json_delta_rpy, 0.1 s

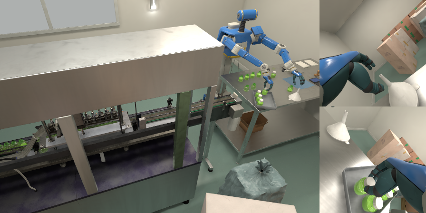R 786 -113 998, -1 -2 -100, 99 13 -2, 24, tips 15 23 124, 21 63 126, 4 62 125. L 881 166 1057, 52 0 -86, -86 0 -52, 60, tips 15 -9 124, 23 -84 126, 6 -84 125. Base. Camera 2154 -1718 2236, -73 25 -63, 32 95 0

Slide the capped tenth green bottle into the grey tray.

{"right": {"grip": 0.10}, "left": {"grip": 0.63}}
